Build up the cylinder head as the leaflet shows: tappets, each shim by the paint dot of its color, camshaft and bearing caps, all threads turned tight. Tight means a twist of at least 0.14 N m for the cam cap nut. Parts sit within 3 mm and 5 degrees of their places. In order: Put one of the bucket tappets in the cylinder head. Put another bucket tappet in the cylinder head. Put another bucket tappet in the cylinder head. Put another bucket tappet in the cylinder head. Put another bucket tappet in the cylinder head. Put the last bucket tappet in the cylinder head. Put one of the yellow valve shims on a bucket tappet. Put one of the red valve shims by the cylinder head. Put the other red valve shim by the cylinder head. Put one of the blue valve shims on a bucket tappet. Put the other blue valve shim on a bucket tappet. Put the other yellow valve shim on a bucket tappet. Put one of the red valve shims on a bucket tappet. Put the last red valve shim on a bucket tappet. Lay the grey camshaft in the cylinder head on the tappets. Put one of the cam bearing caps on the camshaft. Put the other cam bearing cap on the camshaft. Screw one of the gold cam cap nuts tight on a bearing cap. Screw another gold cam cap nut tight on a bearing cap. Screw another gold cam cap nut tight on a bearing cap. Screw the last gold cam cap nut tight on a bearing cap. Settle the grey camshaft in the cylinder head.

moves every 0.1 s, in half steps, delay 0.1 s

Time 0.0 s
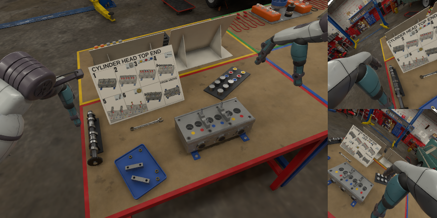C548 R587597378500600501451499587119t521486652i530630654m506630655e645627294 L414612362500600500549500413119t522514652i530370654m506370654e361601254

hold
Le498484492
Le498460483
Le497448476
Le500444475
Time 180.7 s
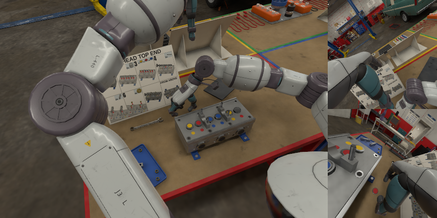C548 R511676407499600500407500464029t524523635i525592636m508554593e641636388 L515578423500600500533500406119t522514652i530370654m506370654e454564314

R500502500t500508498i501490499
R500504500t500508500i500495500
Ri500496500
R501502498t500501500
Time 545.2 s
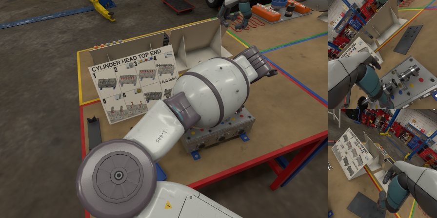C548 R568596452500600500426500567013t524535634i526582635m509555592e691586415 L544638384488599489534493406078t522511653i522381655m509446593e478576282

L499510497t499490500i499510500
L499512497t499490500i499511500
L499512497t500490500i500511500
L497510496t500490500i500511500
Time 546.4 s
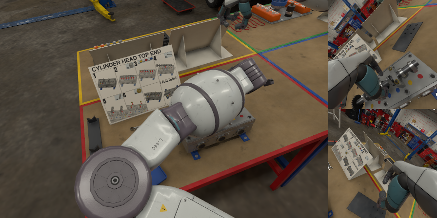C548 R568596452500600500426500567013t524535634i526582635m509555592e691586415 L543646382488599490534494406028t521477653i522412655m509446592e476581282

L498510499t500496500
L498512499t500500501i499497501m500500501
L498512499t500490498i501509498m500500497
L499510497t500498500i500499500m499500500
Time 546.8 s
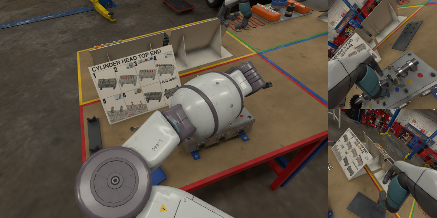C548 R568596452500600500426500567013t524535634i526582635m509555592e691586415 L543649382488599490534494406023t522474653i522414655m509446593e475582282

L498510499
L498510499
L498510499
L498510499
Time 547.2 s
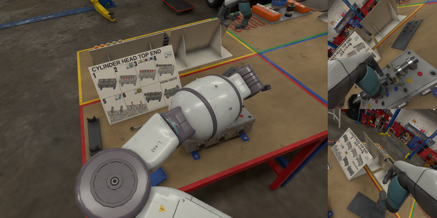C548 R568596452500600500426500567013t524535634i526582635m509555592e691586415 L543651382488599490534494406021t521471653i523414655m508446593e475583281

hold
hold
hold
Lt500497500i500503500
Lt500496500i500505500
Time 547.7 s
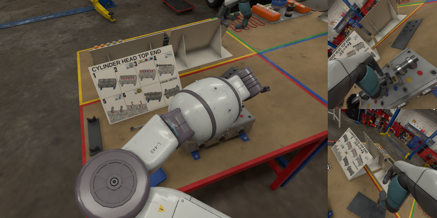C548 R568596452500600500426500567013t524535634i526582635m509555592e691586415 L543652382488599490534494406021t521471653i523413655m508446593e475583281

Lt500496500
Lt500496500i501505500
Lt500496500i501505500
Lt500496500i501505500
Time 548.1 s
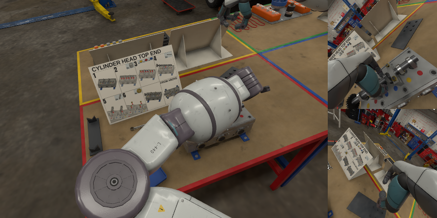C548 R568596452500600500426500567013t524535634i526582635m509555592e691586415 L543652382488599490534494406014t522466653i523419655m508446593e475583281

Lt500496500i500505500
Lt500496500i500505500
Lt500499500i499500500
Lt500493498i501508497m501500498
Lt501484495i503517494m501500496
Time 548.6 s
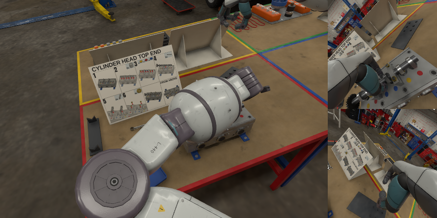C548 R568596452500600500426500567013t524535634i526582635m509555592e691586415 L543652382488599490534494406008t522463653i523423655m508446593e475583281

L500502500t502478493i504523492
Li504522492m500500496
Lt502479493i504522492m500500496
Lm500500496
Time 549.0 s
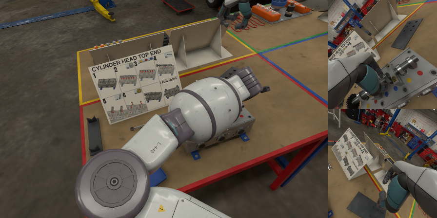C548 R568596452500600500426500567013t524535634i526582635m509555592e691586415 L542652382488599490534494406006t522461653i524425654m509446588e475583282

Lm500500496
L503500499504500502500
L504500497509500505500m500500496
L504500497513500505500
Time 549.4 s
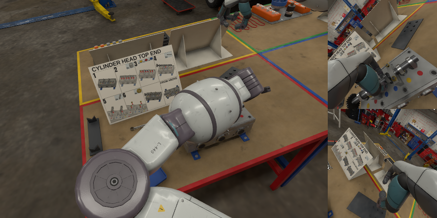C548 R568596452500600500426500567013t524535634i526582635m509555592e691586415 L543652382487599492534496406005t522461653i525424655m509446584e475583282

L504500497516500504500m500500496e497498489
L504500497513500505500
Li503523492m500499498
hold
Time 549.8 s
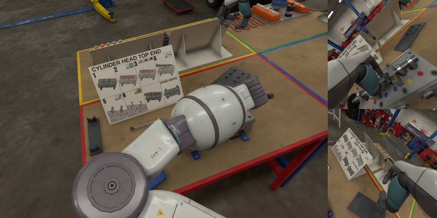C548 R568596452500600500426500567013t524535634i526582635m509555592e691586415 L543652381484599501535506406005t522460652i524424655m509446579e474583280

hold
L500500500
Lt502490497i502512496
Lt500501500i500501500
Li500499500
hold
Lt500501500i500499500
hold
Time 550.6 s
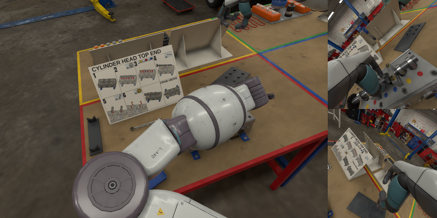C548 R568596452500600500426500567013t524535634i526582635m509555592e691586415 L543652381484599501534507406009t521463653i523421655m509445579e474583280

Lt500505500i499495499m500500501
Lt501510500i499490499m500500502
Lt501510500i499490499m500501509
Lt500505500i499494500m500499509
Lm500500508
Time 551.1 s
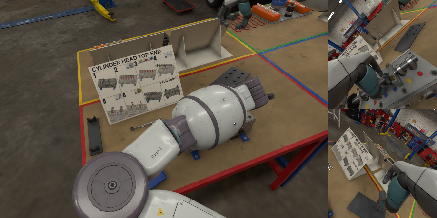C548 R568596452500600500426500567013t524535634i526582635m509555592e691586415 L543652381484599501534507406023t522472653i522412654m509446584e474583280

Lt500500501m499500506
L500484500m499500503
L501456498501502498500i500501500m500500502
L502436492500504496500m500500502e501476473
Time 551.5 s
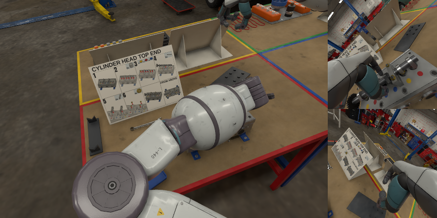C548 R568596452500600500426500567013t524535634i526582635m509555592e691586415 L543651381484599501534507406024t521473653i522411655m508446591e474583280

L504434484499508493500e498476462
L506444476499510493500m500500501e491484457
L510452469499510493500e489500462
L510460465498510492500e484522471
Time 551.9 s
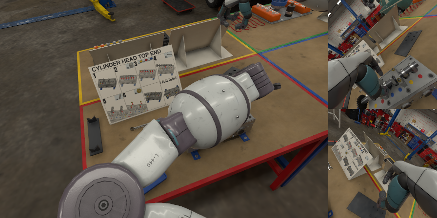C548 R568596452500600500426500567013t524535634i526582635m509555592e691586415 L544637378488599502530506405024t521473654i522411655m508446593e474578272

L510462465498508492500e481526472
L510460465499508490500e486514467
L512456461499510490500e491500461
L513456459498512492500e494494460
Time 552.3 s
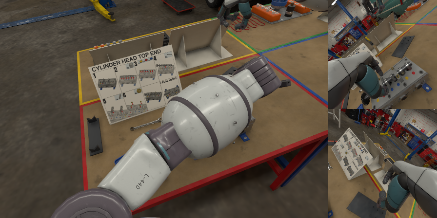C548 R568596453500600500426500567013t524535634i526582635m509555592e691586415 L547627369495600502522503403024t521473654i522412655m509446593e470581263

L511460463498510492500
L509472475497506494500
L503488490
hold
